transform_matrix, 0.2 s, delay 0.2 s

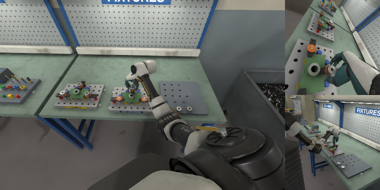R 572 -261 947, 0 -1 -100, 85 53 -1, 38, tips 15 21 125, 24 73 126, 6 73 125, -10 41 66, -21 39 59. Base. Head -30 50. Camera 59 -43 1535, 56 -32 -77, -50 -87 0
matrix: -0.529 0.849 -0.005 0.572 0.849 0.529 -0.011 -0.261 -0.007 -0.010 -1.000 0.947; gripper: 0.038; thumb: 0.015 0.021 0.125; index: 0.024 0.073 0.126; middle: 0.006 0.073 0.125; ring: -0.010 0.041 0.066; little: -0.021 0.039 0.059
base: 0.000 0.000 0.000
head: -0.522 0.871

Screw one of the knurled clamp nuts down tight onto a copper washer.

matrix: -0.966 0.259 -0.006 0.572 0.260 0.966 -0.005 -0.262 0.004 -0.007 -1.000 0.947; gripper: 0.023; thumb: 0.015 0.027 0.125; index: 0.024 0.063 0.126; middle: 0.006 0.066 0.126
